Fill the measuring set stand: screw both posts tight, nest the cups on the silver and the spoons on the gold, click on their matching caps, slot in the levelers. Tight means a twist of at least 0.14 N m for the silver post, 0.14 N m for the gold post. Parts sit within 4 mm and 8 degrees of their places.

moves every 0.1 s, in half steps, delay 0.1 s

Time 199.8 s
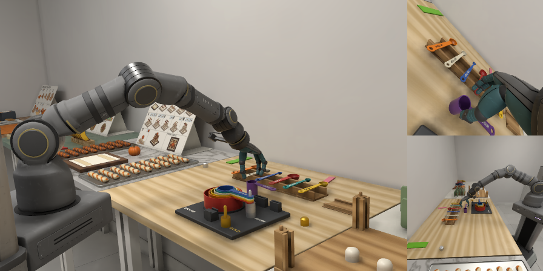C511 R530594567500600500582500557048t512509605i518570606m503570605e459515499

hold
hold
R503512500
R503522500500502500500
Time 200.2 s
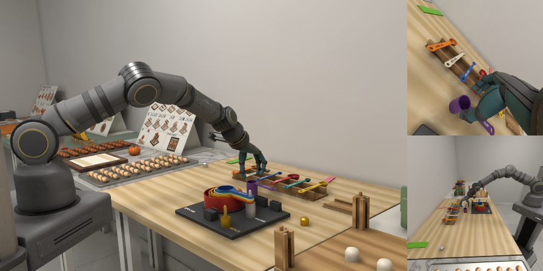C511 R530594567500600500582500557048t512509605i518570606m503570605e459516499

R502530501
R500528503
R500524500
R500518500
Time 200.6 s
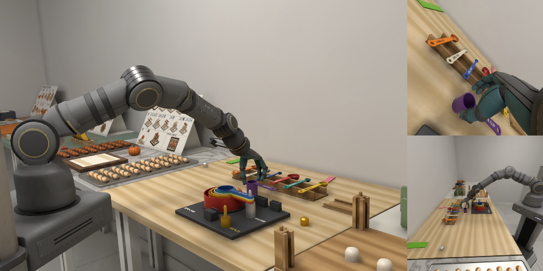C511 R530600567500600500583500556048t512509605i518570606m503570605e460518500

hold
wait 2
Rt500502500i500498500m500497500
Rt500504500i500495500m500495500
Rm500495500
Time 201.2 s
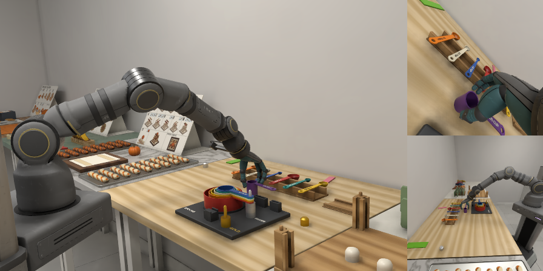C511 R530601567500600500583500556046t512510605i518569606m503569605e460519501

Rt500504500i500495500m500495500
Rt500504500i500494500m500495500
Rt500504500i500494500m500495500
Rt500505500i500494500m500495500
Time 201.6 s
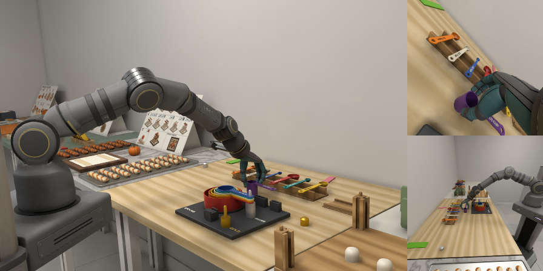C511 R530601567500600500583500556035t513515605i518562606m503562605e460519501

Rt500505500i500494500m500494500
Rt500500499i500499500m500494500
Rt500504499i500497499m500499499
Rt501510498i499494498m500499499
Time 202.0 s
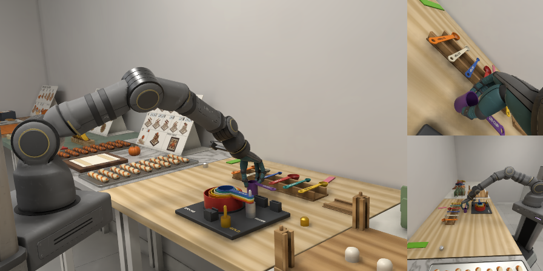C511 R530601567500600500583500556031t512515605i518559606m503558606e460519501

Rt501514498i499492498m500499499
Rm500497499
hold
Rt501510498i500493499
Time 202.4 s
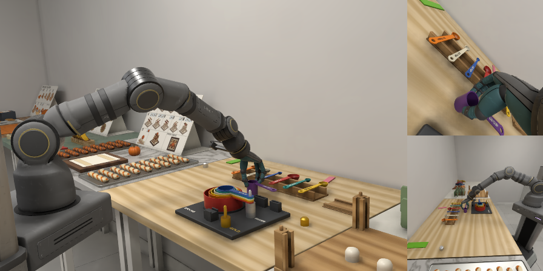C511 R530601567500600500583500556029t513517605i518559605m503559605e460519501

hold
R500498500
R500492500
R500482500
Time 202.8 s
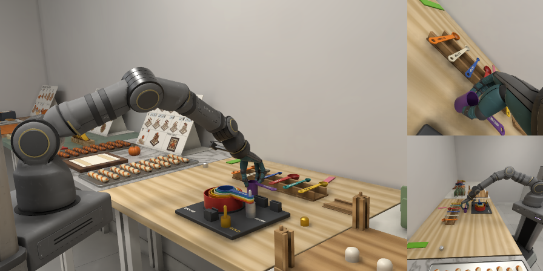C511 R530601567500600500583500556029t513517604i518559606m503559605e460518501

R500468500e498490486
R500458500
R500452500
R499452502
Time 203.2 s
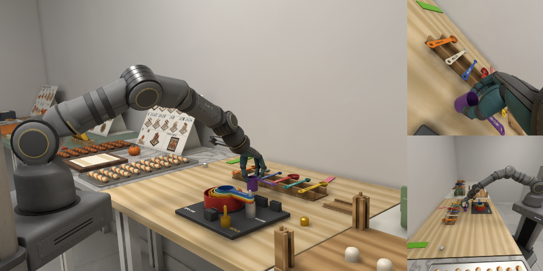C511 R531595567500600500583500556029t513517604i518559606m503559605e460516498

R499468502
R499484502
R500496500
hold
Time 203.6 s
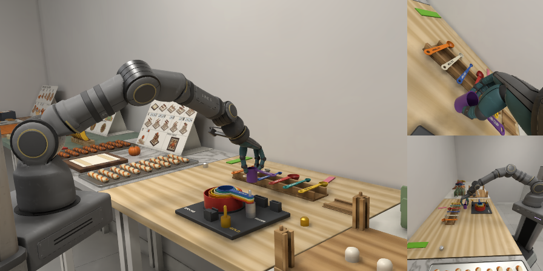C511 R530590567500600500583500556029t513517604i518559606m503559605e459514498

hold
R488482483
R477462464
R461444439500498500500
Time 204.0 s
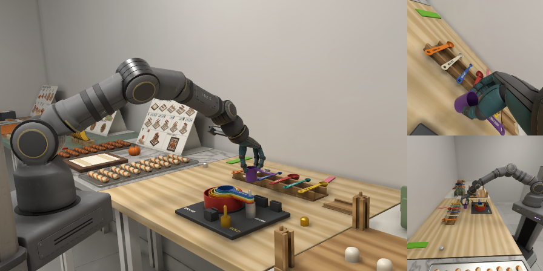C511 R529587564500600500583500556029t513517604i518559606m503559605e457510495

R450440421500496500500t500511498i499492498
R438450404500494500500t501512498
R432466395500494500500t501513497i499491497m500496498
R434490399500494500500e438446427
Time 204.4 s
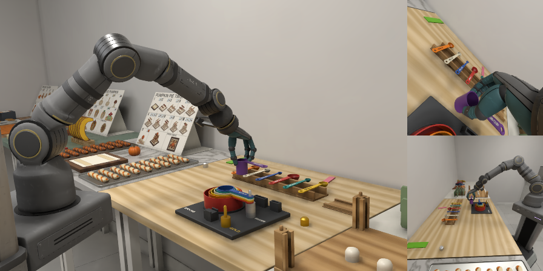C511 R519578548502600500581499558029t512517604i517558606m503559605e447495482

R440508411i500491498e450462441
R454518432500496500500m501496499
R468520453
R481514475
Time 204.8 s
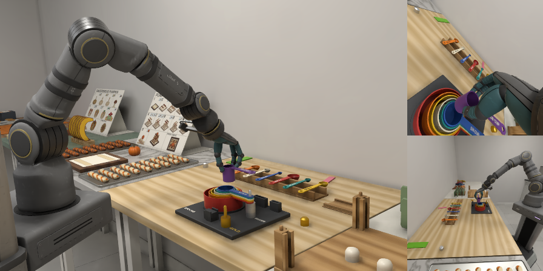C511 R510580534502600501580498560029t512517604i518558606m503559605e439490474

R493508489
hold
R502500501499500502500
hold
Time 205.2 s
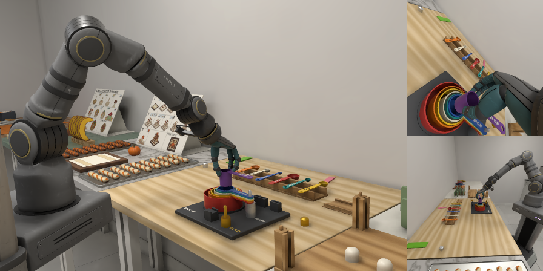C511 R509581532502600501580498560029t512517604i518558606m504559605e439489473

hold
R499502502
R496506502
R496508502
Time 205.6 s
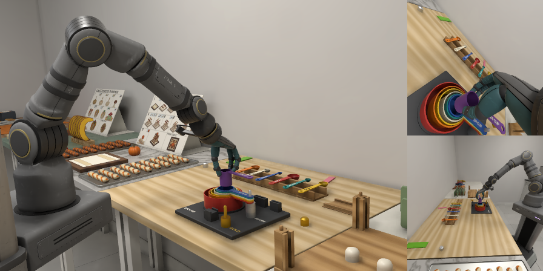C511 R508581532502600500580498560029t512517604i518558606m504559605e439490474

R498508503
R500510503
R502512501500502500500
R503516500
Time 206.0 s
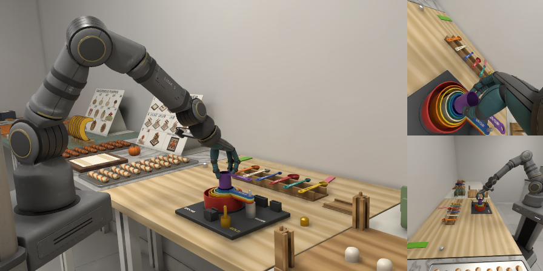C511 R508583533502600500580498560029t512517604i518558606m504559605e439490475

R504518498500504500500
R503522500
R502522501
R502516501
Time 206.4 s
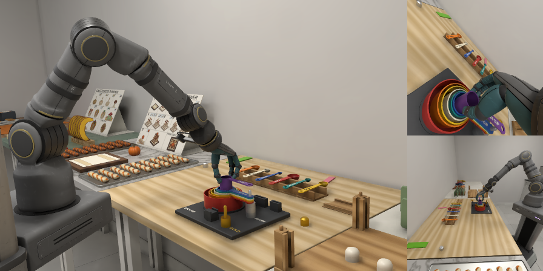C511 R509587532502600500581498559029t512517604i518558606m504559605e440490478

R502508501
hold
hold
R500500500
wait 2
R502504501
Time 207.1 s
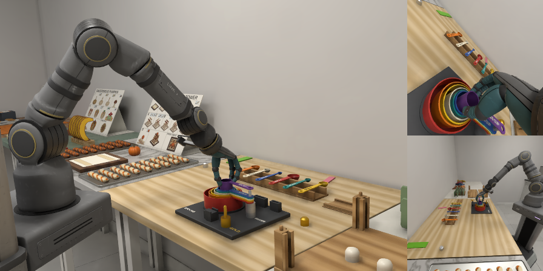C511 R509588532502600500581498559029t512517604i518558606m504559605e441490479

R502508501
R502512501
R502510501500502500500
R499508502
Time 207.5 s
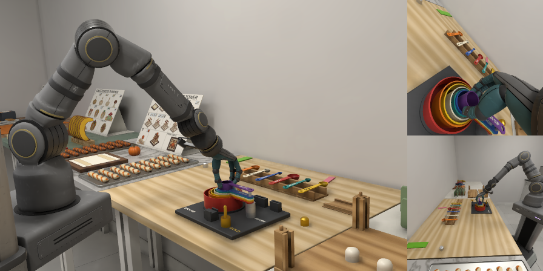C511 R509590532501600501581498559029t512517604i518558606m504559605e442491481

Rt502513498m500496499
R499500502
hold
hold
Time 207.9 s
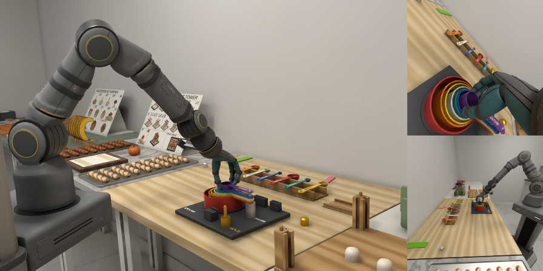C511 R509590532502600500581499558029t512517604i518558606m504559605e441490482

hold
hold
R502502501
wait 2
Rt502510498i499493498m500497499
Rt501503500i500498500m500499500
Rt500499500i500501500m500501500
Rt500499500i500501500m500502500
Rt500498500i500502500m500502500
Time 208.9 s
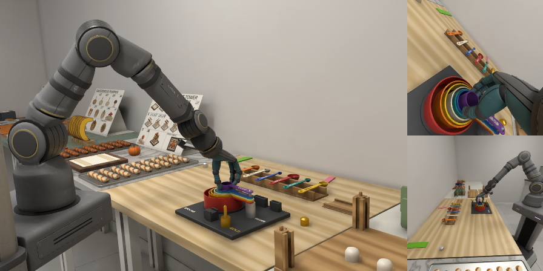C511 R509590532501600500581499558031t512516605i518560606m503560605e442491482

Rt500498500i500502500m500503500
Rt500496500i500506500m500504500
Rt500496500m500504500
Rt501496500i500503500
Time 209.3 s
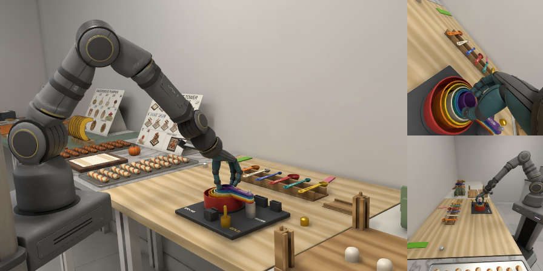C511 R509590532501600500581499558038t512514604i518564606m503563605e442491482

hold
R500500500
R500492500t500501500
R500482500t500498500i500502500m500502500
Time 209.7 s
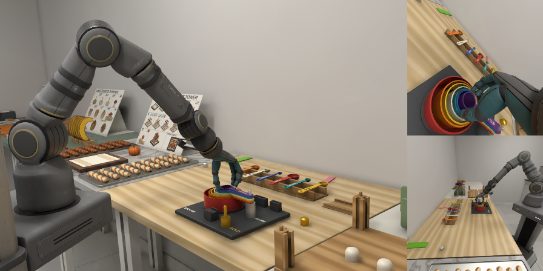C511 R509590532501600500581499558042t513511604i518566606m503565605e441490482

R500470500t500499500
R500464503t499500500m500502500
R500460503t500501500
R500462503
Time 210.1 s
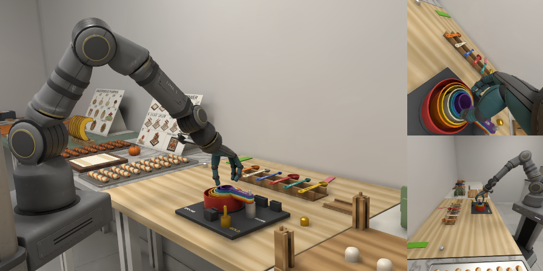C511 R509585532502600500581498558045t512510604i518567606m503567605e439489477

R500474500
hold
hold
hold
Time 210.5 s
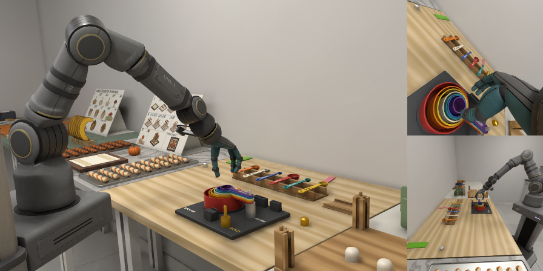C511 R509581532502600500581498558044t513511604i518567606m503568605e438489475

hold
Rt500498500i499503500m500496498
Rt500491501i498510501m500482490
Rt500484500i496517499m501472474
Rt500482499i496517498m502475467
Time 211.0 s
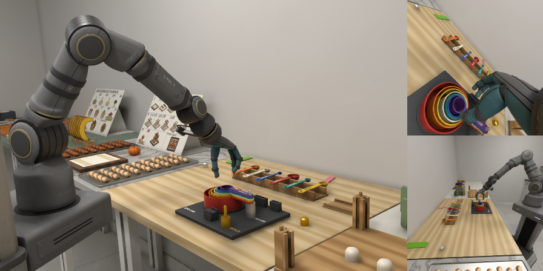C511 R509581532502600500581498558048t512503605i516578606m504549594e438489475

Rt500487498i497511497m501487472
Rm501496485
Rm500498494
Rm500500495
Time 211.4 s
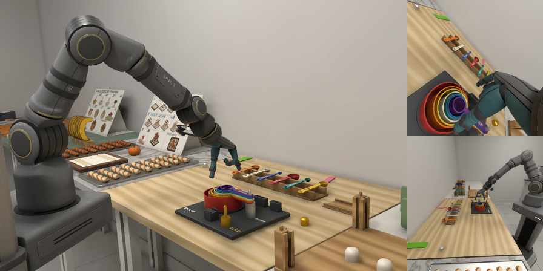C511 R509581532502600500581498558060t512490603i513588604m505536566e438489475

hold
B503496503
B511487511
B520476520
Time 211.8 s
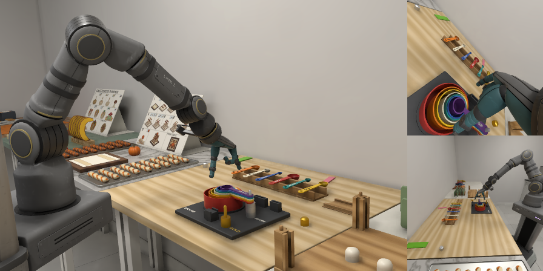C511 R510580534502600501581498559060t512490603i513589604m505537563e441489477

B528466528
B534459535
B538455539
B540454540
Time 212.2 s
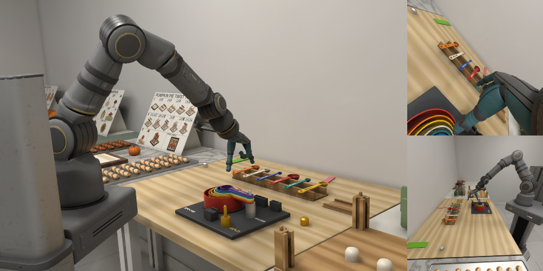C511 R525581553502600501574498567060t512490603i513589604m505537563e461489488

B540455540
B536458537
B530463531
B523472524
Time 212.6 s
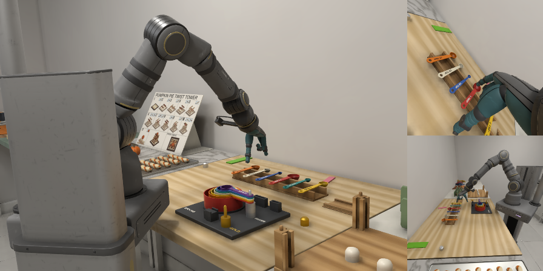C511 R538581574501600501567499575060t512490603i513589604m505537563e481489503

B515483515
hold
hold
hold
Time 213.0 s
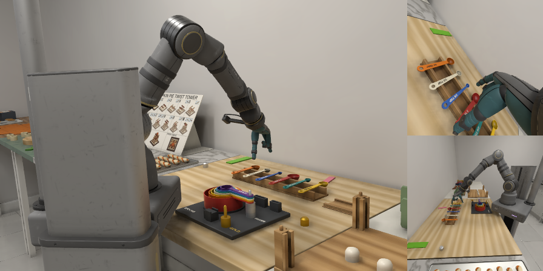C511 R540581580501600501565499576060t512490603i513589604m505537563e486489507

hold
hold
hold
hold
R508510499499478502500t500507501i499494501
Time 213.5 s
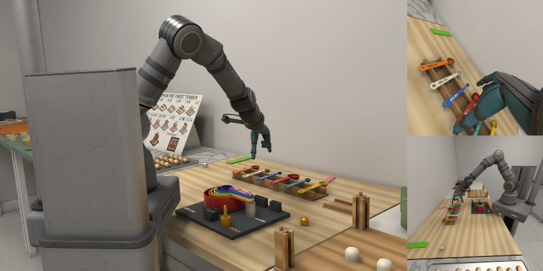C511 R540581579501600501565498576060t512490603i513589604m505537563e486489507

R518520496499454502500t500510498i499486494
R528526494499432502500t500513493i500483488
R529526492502422501500t500513488i500487488
R528528494502416501500t500511489i501490493
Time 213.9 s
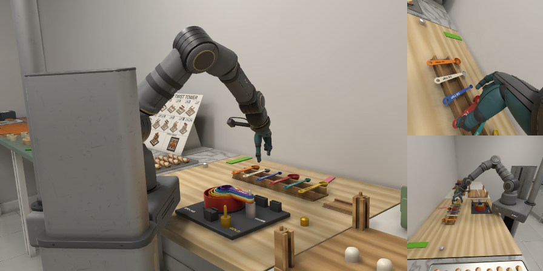C511 R543584579501600499539500592039t513503600i513571596m505537563e501507491

R525530494502414501500t501511493i501490498
R524534496500414500500t501509497i501495499
R521538496500414500500t500502499i500500499m500500499
R521542496500418500500t500501499i500498500m501500500
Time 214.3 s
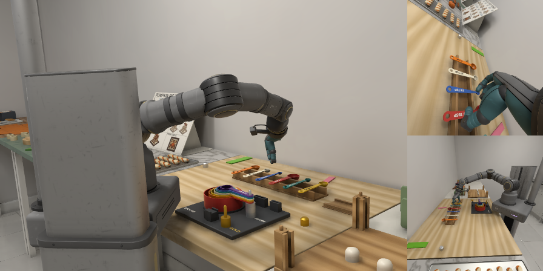C511 R548590577500600500486500599022t513515591i514562591m505537563e510531491

R522542494500424500500t500502499
R521538496498438499500
R517530498498454499500t500500499
R508518499498474499500t501503500i501496499m499500499
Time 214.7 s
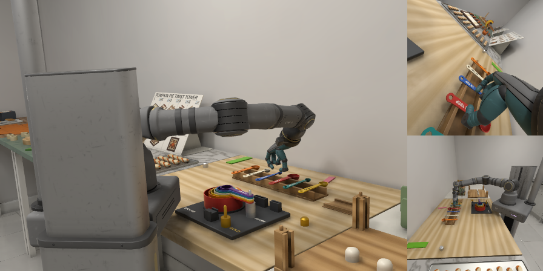C511 R552597576500600501444499583019t513517590i514560592m506537562e513541505

Rt500500501i500499499m499500500
Rt500503500i500497499m500500499
Rt500501500i500502500m500500501
hold
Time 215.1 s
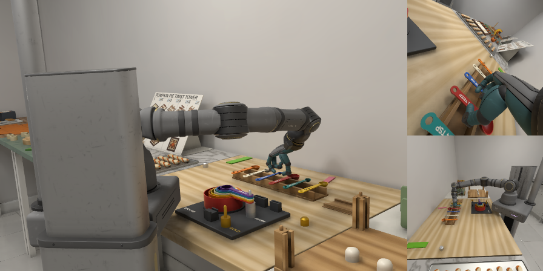C511 R553599576500600500438500579016t514519590i514558591m505537562e513541507

hold
hold
R500508503
R499518504
R499526504
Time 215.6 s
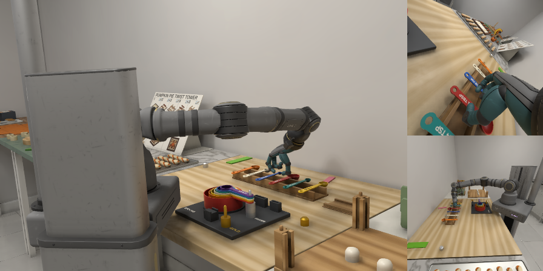C511 R553600576500600500438500579017t514519590i514560591m505537563e513542508

R499524502m500500499
R500520500e500514503
R500514500e498514499
hold
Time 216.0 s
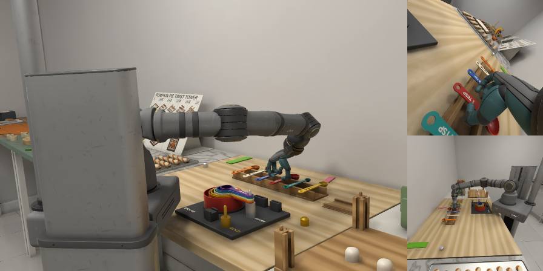C511 R553604576500600500438500579017t514519590i514560591m505537562e513545508

hold
R499500502
Rt501503500i500498500
Rt501505500i500496500
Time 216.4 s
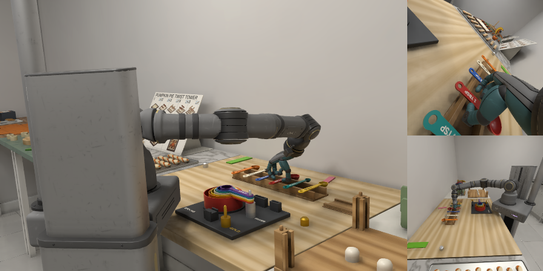C511 R553605576500600500438500579016t514519590i514560591m505537562e513545508

Ri500496501
Ri500496501
Ri501495500
Rt500501500i501495500
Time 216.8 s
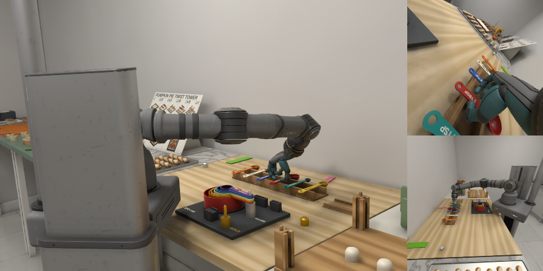C511 R553605576500600500438500579009t515524590i515555592m505536562e513545508

Rt500502500i501495500
Rt500503500i500495500
Rt500503500i500495500
Rt500499499i500499499
Rt500502499i501497498m500500499
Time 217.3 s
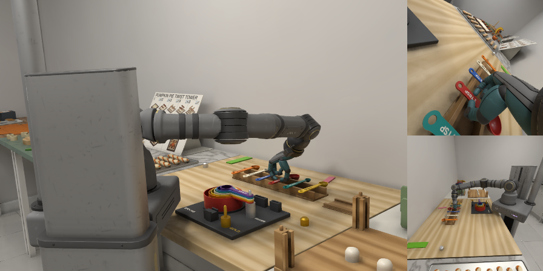C511 R553605576500600500438500579005t515525591i515550593m505536562e513545508

Rt500503498m500500497
Rt500504498i500496498
Rt500505498i500495498m500500497
Ri501495498m500500497
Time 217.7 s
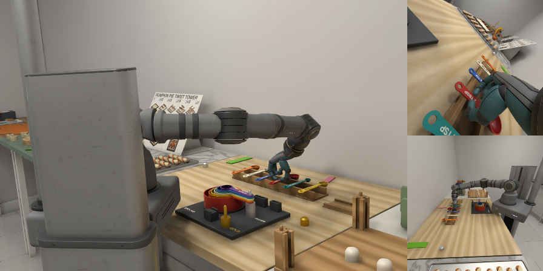C511 R553605576500600500438500579005t515525590i515550592m505536559e513545508

hold
Rm500500497
hold
hold
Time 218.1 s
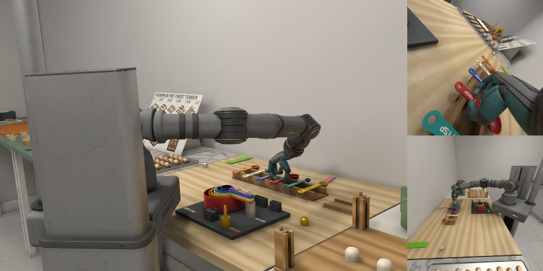C511 R553605576500600500438500579005t515525590i516550592m505537555e513545508

Rm500500498
R500498500
R500492500
R499484502m500501499
R499476502
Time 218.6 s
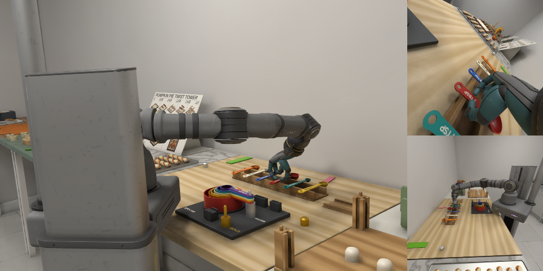C511 R553604576500600500438500579005t514525590i516549592m505537553e513544508

R499470502
R500466500
R499470502
hold
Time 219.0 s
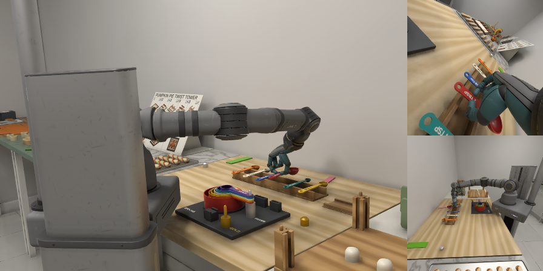C511 R553598576500600500438500579006t514525590i516550592m505538553e513541507

hold
hold
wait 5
R494478495500498500500
R487456485500494500500
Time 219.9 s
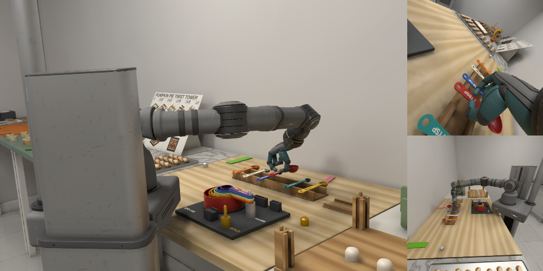C511 R553596576500600500438500578006t514525590i516550592m505538553e513541507

R471442462500484500500
R456444443499472502500
R437454421499456502500e490474431
R427464405499442502500e483482424
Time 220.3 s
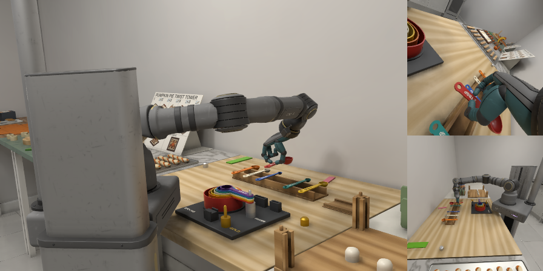C511 R545587567500600500426500568006t514525590i516549592m505538553e511534497

R421476396499432502500e481484427
R421484396498428503500e479486436
R421490399498426503500e478486443
R423494403498424503500
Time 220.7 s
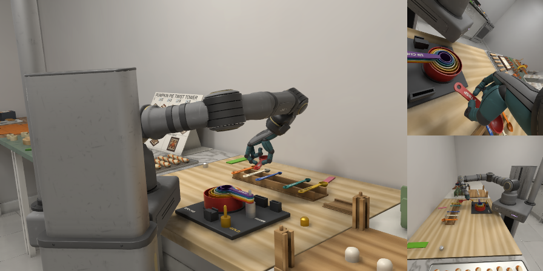C511 R531583548501600499405501530006t514525590i516549592m505538553e507531483

R423498403498424503500e469464451
R423498403498424503500e459436455
R421500399498426503500e447418457
R418502396498428503500e441430452
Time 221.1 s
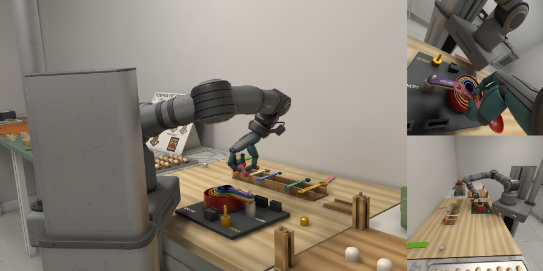C511 R518583529501600499401501483006t514525590i516549592m505538553e500522474

R420508398498434503500e439456445
R427516405498442503500e440478444
R440530424496456502500e453494453
R456540443497470500500
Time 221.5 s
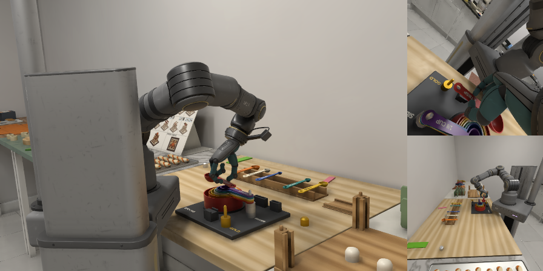C511 R504586512501600498414500448006t514525590i516549592m505538553e489516464

R473542466499482502500t501505498
R485536483
R494522495
hold
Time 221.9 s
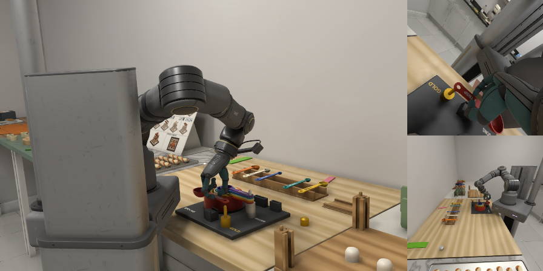C511 R500593507500600498419499442006t515525591i516549592m505538553e487517461

hold
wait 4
R503500502
hold
hold
